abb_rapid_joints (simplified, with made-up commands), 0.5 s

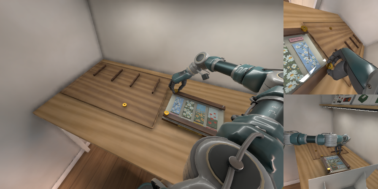R joints 82 96 -96 78 131 -68 -81, 382 -538 63, -1 0 -100, 63 78 -1, 15, tips 10 31 123, 24 61 125, 4 60 124, -10 43 56, -22 42 51. Torso joints 634. Base. Head -38 46. Camera 113 -55 557, 55 -42 -72, -61 -79 0
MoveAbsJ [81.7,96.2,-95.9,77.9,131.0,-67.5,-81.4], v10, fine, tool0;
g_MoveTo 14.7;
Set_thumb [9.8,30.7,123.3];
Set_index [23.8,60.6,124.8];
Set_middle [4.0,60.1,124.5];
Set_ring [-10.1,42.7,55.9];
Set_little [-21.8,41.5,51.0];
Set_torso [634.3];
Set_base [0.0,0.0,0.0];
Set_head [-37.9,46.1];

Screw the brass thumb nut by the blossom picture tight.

MoveAbsJ [73.5,107.3,-91.4,100.2,101.1,-36.4,-14.7], v200, fine, tool0;
g_MoveTo 0.5;
Set_thumb [18.8,55.8,114.7];
Set_index [21.2,47.7,119.8];
Set_middle [5.4,48.2,119.8];
Set_ring [-10.2,42.8,55.7];
Set_little [-21.3,41.3,51.2];
Set_base [0.1,0.0,0.0];
